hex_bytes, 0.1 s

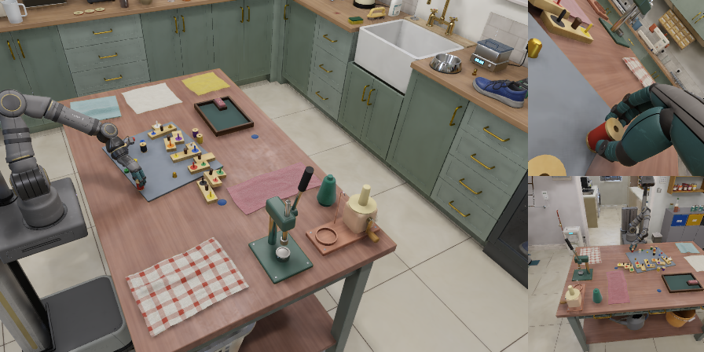R -439 1044 1162, 15 98 -14, 71 -21 -67, 21, tips 13 23 104, 20 57 105, 5 57 105. Base. Camera 1084, 2 65 76, 100 -4 0

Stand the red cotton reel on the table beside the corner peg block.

80780E7B3800800800EB0800800800800800800800800800800800800
